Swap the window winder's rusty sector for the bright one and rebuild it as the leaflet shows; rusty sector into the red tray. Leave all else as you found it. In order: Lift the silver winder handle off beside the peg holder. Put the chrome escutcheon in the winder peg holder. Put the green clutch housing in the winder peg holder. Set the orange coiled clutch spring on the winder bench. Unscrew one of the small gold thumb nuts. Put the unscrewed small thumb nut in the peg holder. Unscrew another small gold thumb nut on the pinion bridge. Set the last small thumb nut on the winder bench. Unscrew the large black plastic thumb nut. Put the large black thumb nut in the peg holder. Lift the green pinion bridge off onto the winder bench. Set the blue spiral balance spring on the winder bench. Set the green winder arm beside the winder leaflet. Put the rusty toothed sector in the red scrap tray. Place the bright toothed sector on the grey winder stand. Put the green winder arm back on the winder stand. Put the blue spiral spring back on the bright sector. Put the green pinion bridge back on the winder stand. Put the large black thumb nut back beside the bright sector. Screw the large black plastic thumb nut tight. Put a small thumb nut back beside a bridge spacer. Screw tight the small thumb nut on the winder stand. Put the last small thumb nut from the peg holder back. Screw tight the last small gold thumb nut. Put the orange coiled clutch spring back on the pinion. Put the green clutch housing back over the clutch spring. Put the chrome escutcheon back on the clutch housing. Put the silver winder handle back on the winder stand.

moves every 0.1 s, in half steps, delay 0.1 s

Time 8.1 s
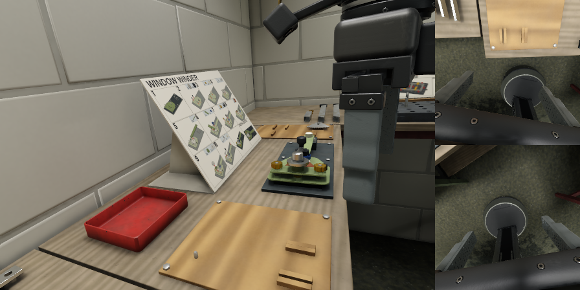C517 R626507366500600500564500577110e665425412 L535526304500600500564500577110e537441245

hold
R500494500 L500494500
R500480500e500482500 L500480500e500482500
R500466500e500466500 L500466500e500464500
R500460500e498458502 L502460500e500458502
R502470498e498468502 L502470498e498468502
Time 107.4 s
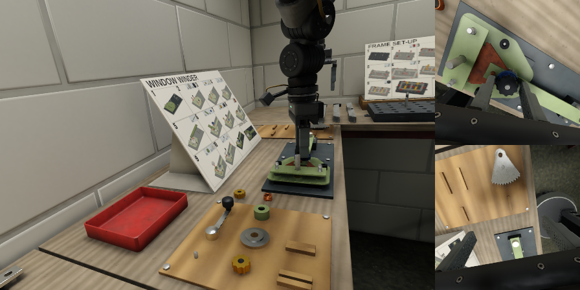C517 R580525462500600500591500458110e636435474 L547553392500600500515500599042e520442354

L500500500500500500500
hold
L500500500500500500460
L500500500500500500460
L500500498500500500460
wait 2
L500500500500500500462
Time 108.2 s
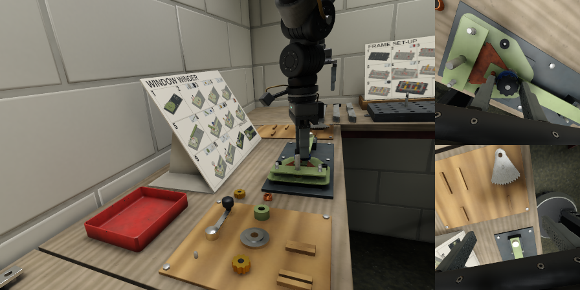C517 R580525462500600500591500458110e636435474 L547553392500600500515500599038e520443354

hold
hold
L500500500500492500500
L500500500500454500500
L500500500500412500500
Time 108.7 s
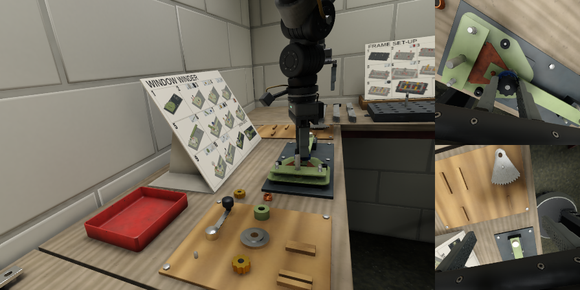C517 R580525462500600500591500458110e636435474 L547553392500600500510500600031e520443354

L500498500500388500500
L500498500500384500500
L500498500500384500500
L500498500500382500500
L500498498500382500500e487522495
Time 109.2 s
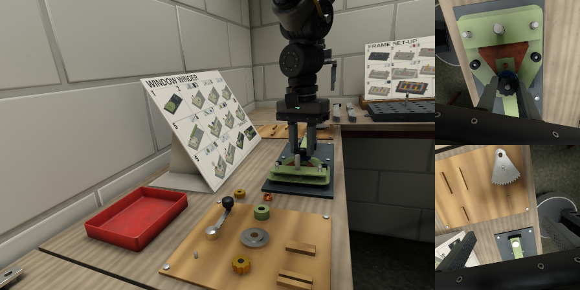C517 R580525462500600500591500458110e636435474 L547553392500600500423500563031e515449352

L500498498500382500500
L500498498500384500500
L500498498500384500500
L502498498500382500500e494520499
L502498498500384500500
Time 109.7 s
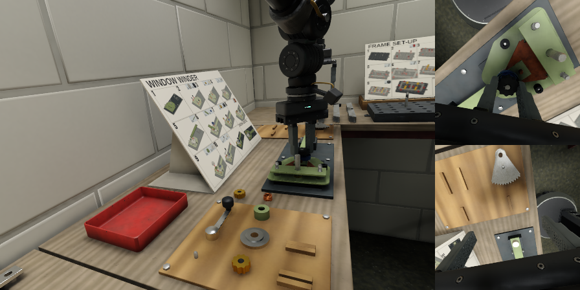C517 R580525462500600500591500458110e636435474 L547553392500600500407500464031e512455351

L502498498500384500500
L502498498500384500500e498510500
L502498498500382500500e505496503
L502498498500382500500
L502498498500384500500e505496503
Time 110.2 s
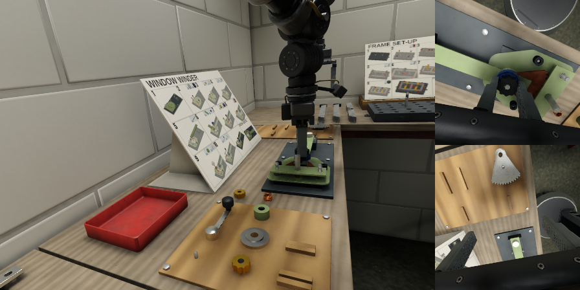C517 R580525462500600500591500458110e636435474 L547553392500600500484500401031e510458351

L502498500500384500500
L502498500500384500500e503502503
L502498500500382500500e505494503
L502498500500384500500
L502498500500382500500e500500500
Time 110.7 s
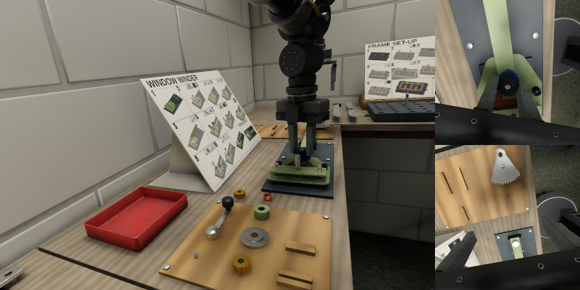C517 R580525462500600500591500458110e636435474 L547553392500600500576500435031e510458351

L502498500500382500500e505494503
L502498500500392500500
L502498500500428500500
hold
hold
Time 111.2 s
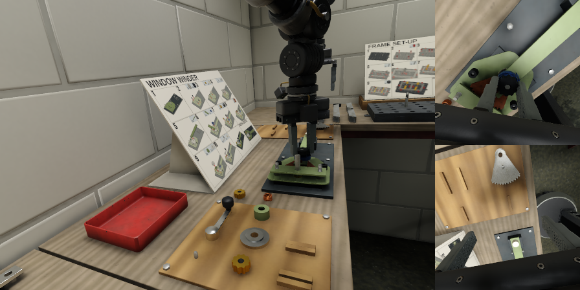C517 R580525462500600500591500458110e636435474 L547553392500600500599500513031e510459350

hold
L502500500500500500511
hold
hold
L500500500
hold
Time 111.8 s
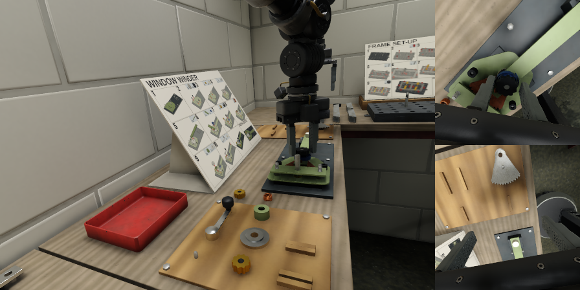C517 R580525462500600500591500458110e636435474 L547553392500600500599500514042e510460350

hold
L500500500500524500500
L500498500500570500500
L500498500500604500500e509474504
L500498500500614500500
L500500498500616500500
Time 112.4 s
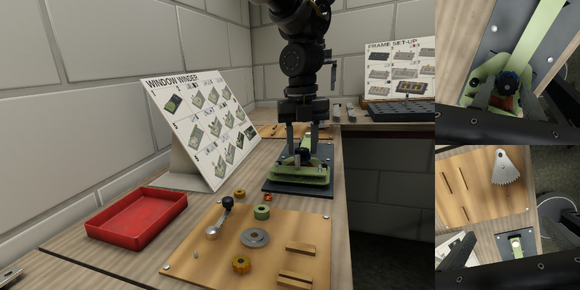C517 R580525462500600500591500458110e636435474 L547553392500600500596500472042e511457351

L500500498500618500500e513474505
L500500500500620500500
L500500500500618500500
L500500500500616500500e513474505
L500498500500616500500
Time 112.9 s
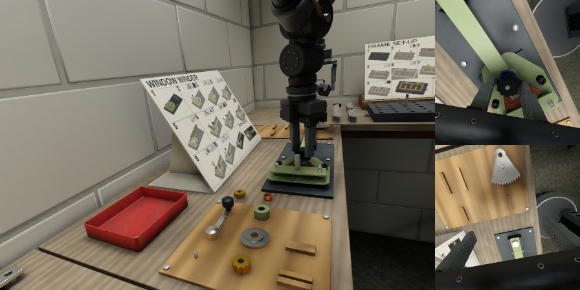C517 R580525462500600500591500458110e636435474 L547553392500600500523500403042e514451352

L500498500500616500500
L498500498500618500500e519474506
L500500498500616500500
L500500500500618500500e506490501
L500500500500618500500
